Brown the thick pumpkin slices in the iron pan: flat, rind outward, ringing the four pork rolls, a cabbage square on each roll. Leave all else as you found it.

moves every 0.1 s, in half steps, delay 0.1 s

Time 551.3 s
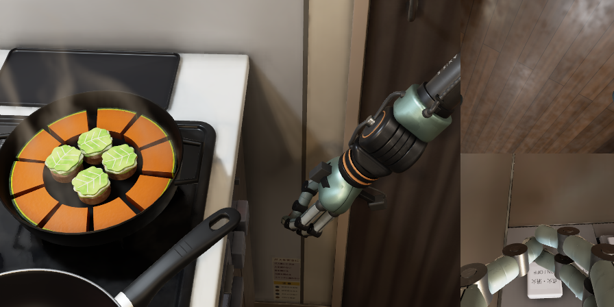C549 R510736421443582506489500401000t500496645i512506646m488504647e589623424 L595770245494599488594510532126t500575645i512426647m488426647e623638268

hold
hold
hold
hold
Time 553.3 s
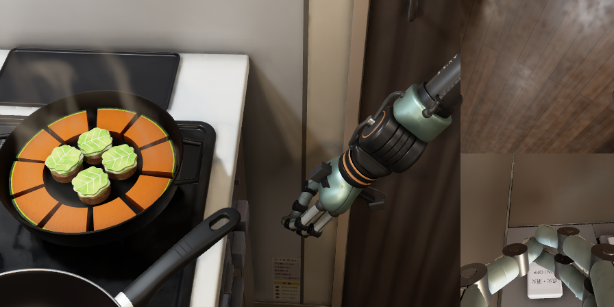C549 R510736421443582506489500401000t500496645i512506646m488504647e589623424 L595770245494599488594510532126t500575645i512426647m488426647e623638268

hold
hold
hold
hold
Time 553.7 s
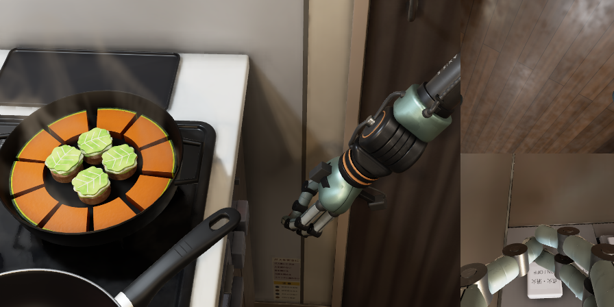C549 R510736421443582506489500401000t500496645i512506646m488504647e589623424 L595770245494599488594510532126t500575645i512426647m488426647e623638268

hold
hold
hold
hold
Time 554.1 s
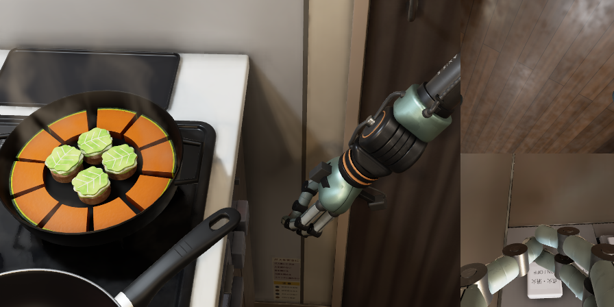C549 R510736421443582506489500401000t500496645i512506646m488504647e589623424 L595770245494599488594510532126t500575645i512426647m488426647e623638268

hold
hold
hold
hold
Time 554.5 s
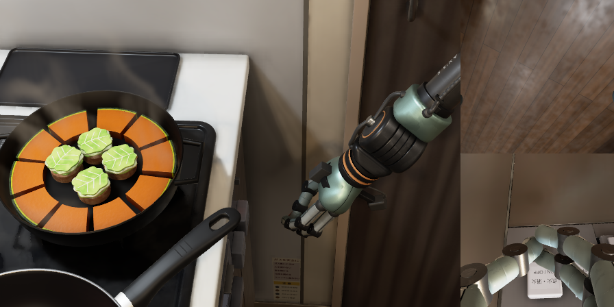C549 R510736421443582506489500401000t500496645i512506646m488504647e589623424 L595770245494599488594510532126t500575645i512426647m488426647e623638268

hold
hold
hold
hold
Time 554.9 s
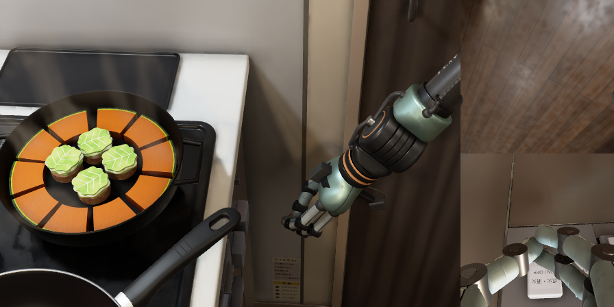C549 R510736421443582506489500401000t500496645i512506646m488504647e589623424 L595770245494599488594510532126t500575645i512426647m488426647e623638268

hold
hold
hold
hold
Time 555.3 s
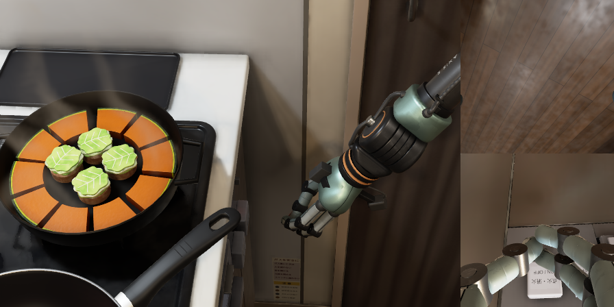C549 R510736421443582506489500401000t500496645i512506646m488504647e589623424 L595770245494599488594510532126t500575645i512426647m488426647e623638268

hold
hold
hold
hold
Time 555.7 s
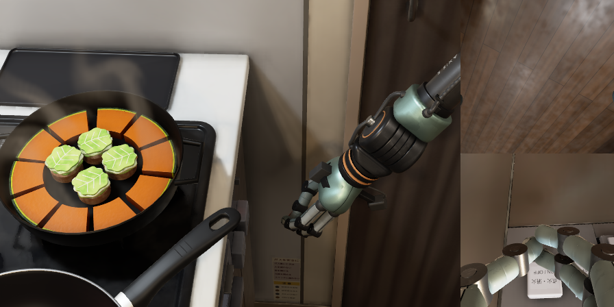C549 R510736421443582506489500401000t500496645i512506646m488504647e589623424 L595770245494599488594510532126t500575645i512426647m488426647e623638268

hold
hold
hold
hold
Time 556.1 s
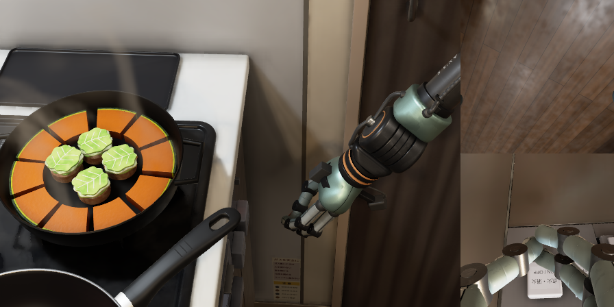C549 R510736421443582506489500401000t500496645i512506646m488504647e589623424 L595770245494599488594510532126t500575645i512426647m488426647e623638268

hold
hold
hold
hold
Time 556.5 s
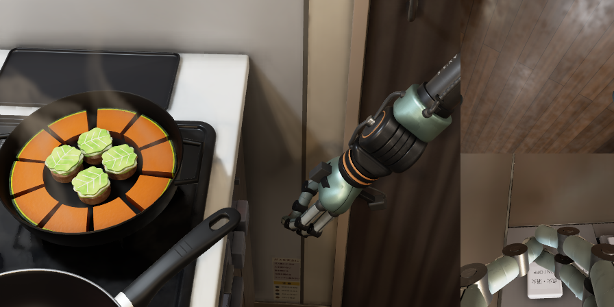C549 R510736421443582506489500401000t500496645i512506646m488504647e589623424 L595770245494599488594510532126t500575645i512426647m488426647e623638268

hold
hold
hold
hold
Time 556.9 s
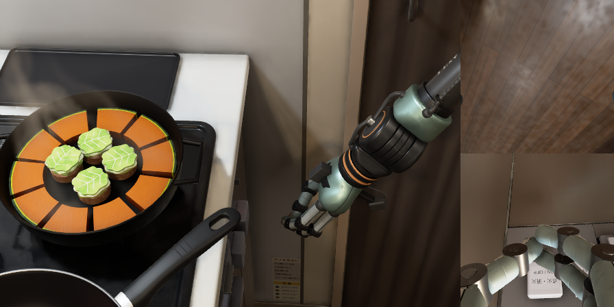C549 R510736421443582506489500401000t500496645i512506646m488504647e589623424 L595770245494599488594510532126t500575645i512426647m488426647e623638268

hold
hold
hold
hold
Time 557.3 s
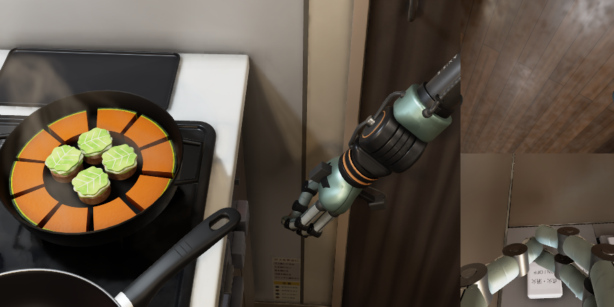C549 R510736421443582506489500401000t500496645i512506646m488504647e589623424 L595770245494599488594510532126t500575645i512426647m488426647e623638268

hold
hold
hold
hold
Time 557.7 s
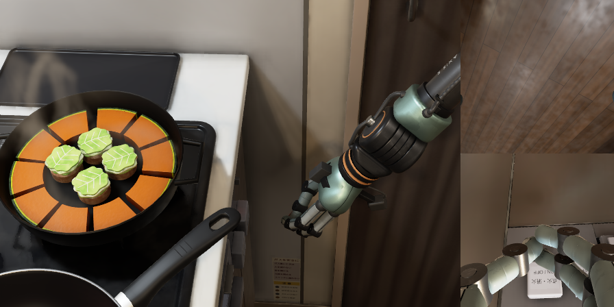C549 R510736421443582506489500401000t500496645i512506646m488504647e589623424 L595770245494599488594510532126t500575645i512426647m488426647e623638268

hold
hold
hold
hold
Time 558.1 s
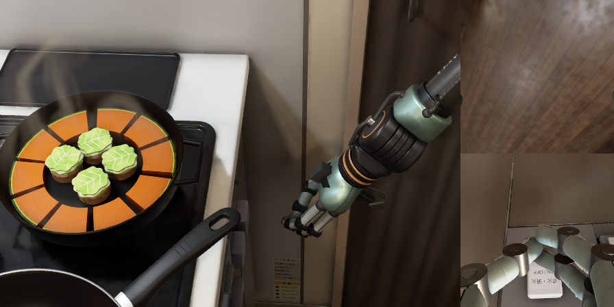C549 R510736421443582506489500401000t500496645i512506646m488504647e589623424 L595770245494599488594510532126t500575645i512426647m488426647e623638268

hold
hold
hold
hold
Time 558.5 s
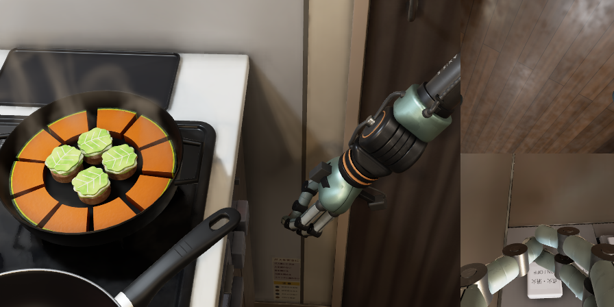C549 R510736421443582506489500401000t500496645i512506646m488504647e589623424 L595770245494599488594510532126t500575645i512426647m488426647e623638268

hold
hold
hold
hold
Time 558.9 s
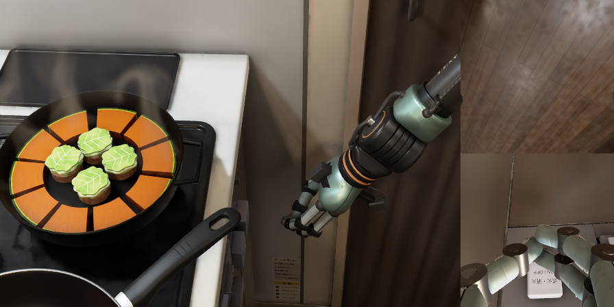C549 R510736421443582506489500401000t500496645i512506646m488504647e589623424 L595770245494599488594510532126t500575645i512426647m488426647e623638268

hold
hold
hold
hold
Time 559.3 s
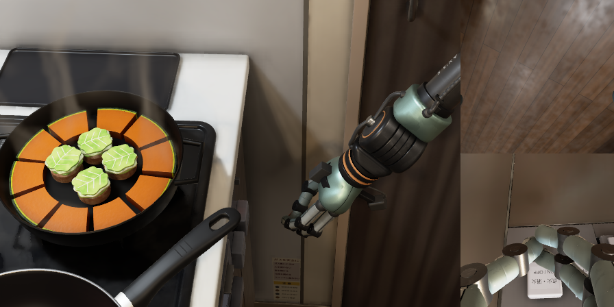C549 R510736421443582506489500401000t500496645i512506646m488504647e589623424 L595770245494599488594510532126t500575645i512426647m488426647e623638268

hold
hold
hold
hold
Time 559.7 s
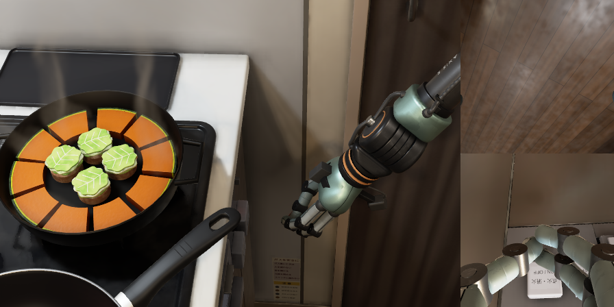C549 R510736421443582506489500401000t500496645i512506646m488504647e589623424 L595770245494599488594510532126t500575645i512426647m488426647e623638268

hold
hold
hold
hold
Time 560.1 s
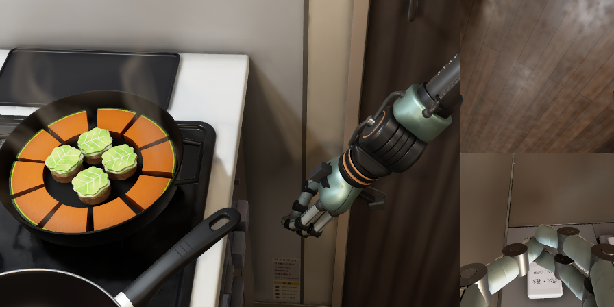C549 R510736421443582506489500401000t500496645i512506646m488504647e589623424 L595770245494599488594510532126t500575645i512426647m488426647e623638268

hold
hold
hold
hold
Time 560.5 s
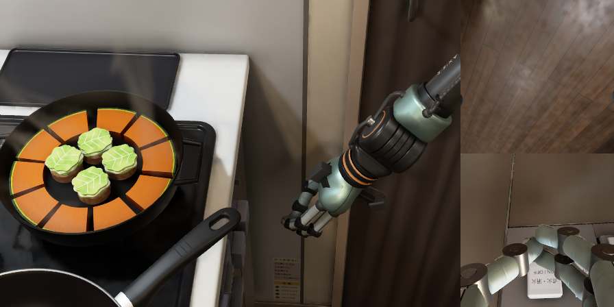C549 R510736421443582506489500401000t500496645i512506646m488504647e589623424 L595770245494599488594510532126t500575645i512426647m488426647e623638268

hold
hold
hold
hold
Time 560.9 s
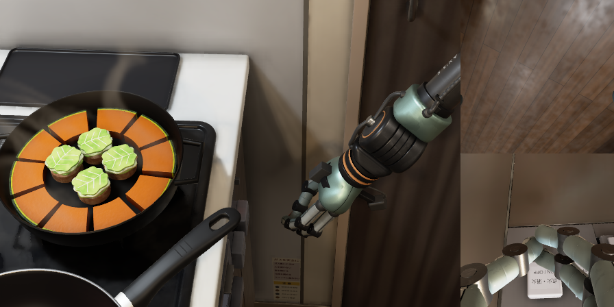C549 R510736421443582506489500401000t500496645i512506646m488504647e589623424 L595770245494599488594510532126t500575645i512426647m488426647e623638268

hold
hold
hold
hold
